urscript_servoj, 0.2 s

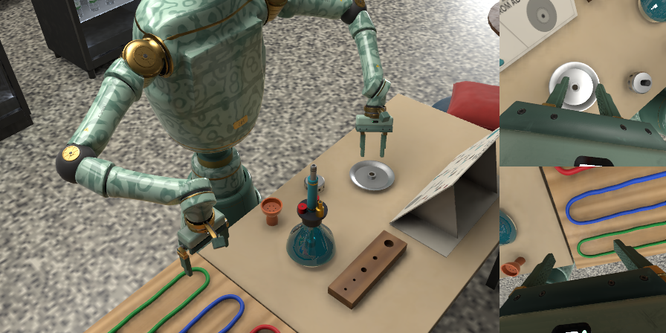R joints 51 68 -59 105 104 -101 64, 415 -390 214, 0 0 -100, 0 -100 0, 110. L joints 58 64 -88 100 86 -42 -4, 444 293 118, 28 -35 -89, -77 -63 1, 51. Torso joints 387. Base. Camera 1087 -844 1213, -55 51 -67, 72 70 -6
servoj([0.8862, 1.1911, -1.0248, 1.8284, 1.8151, -1.7631, 1.1225]) # right
rq_move(0) # right
servoj([1.0070, 1.1174, -1.5424, 1.7374, 1.4981, -0.7326, -0.0725]) # left
rq_move(138) # left
set_torso([0.387])
set_base([0.000, 0.000, 0.0000])

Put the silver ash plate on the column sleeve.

servoj([0.9291, 1.0755, -1.5464, 1.6147, 1.5107, -0.6155, -0.2178]) # left
set_base([0.000, 0.000, 0.0006])
